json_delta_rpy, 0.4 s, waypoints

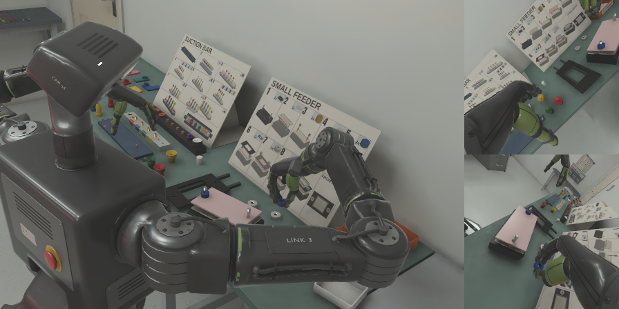R 474 -124 908, 0 1 -100, 8 100 1, 13, tips 16 33 124, 24 59 125, 6 62 126, -9 40 58, -21 40 53. L 380 329 966, 0 0 -100, -90 43 0, 96, tips 15 9 124, 21 -103 125, 4 -102 125, -12 -103 122, -28 -102 104. Base. Camera -315 -624 1563, 66 56 -50, 67 -74 5

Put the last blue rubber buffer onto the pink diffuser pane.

{"right": {"position": {"x": -52.0, "y": 20.6, "z": 35.0}, "rotation": {"roll": -0.6, "pitch": 0.3, "yaw": -31.1}, "grip": 0.00, "thumb": {"thumb_x": 0.9, "thumb_y": 13.0, "thumb_z": -4.0}, "index": {"index_x": -2.0, "index_y": -6.0, "index_z": -2.0}, "middle": {"middle_x": 0.0, "middle_y": -7.0, "middle_z": -3.0}, "ring": {"ring_x": -0.1, "ring_y": 0.1, "ring_z": -0.5}, "little": {"little_x": 0.4, "little_y": 0.0, "little_z": 0.0}}, "left": {"position": {"x": -0.5, "y": 0.4, "z": 0.5}, "rotation": {"roll": -0.2, "pitch": -0.3, "yaw": 0.2}, "thumb": {"thumb_x": 0.0, "thumb_y": 0.1, "thumb_z": 0.3}, "index": {"index_x": 0.9, "index_y": 0.2, "index_z": 0.1}, "ring": {"ring_x": -0.9, "ring_y": -0.7, "ring_z": -0.1}, "little": {"little_x": -0.1, "little_y": -0.8, "little_z": -0.1}}, "base": {"forward": -0.1, "left": 0.2, "turn_left": 0.1}}
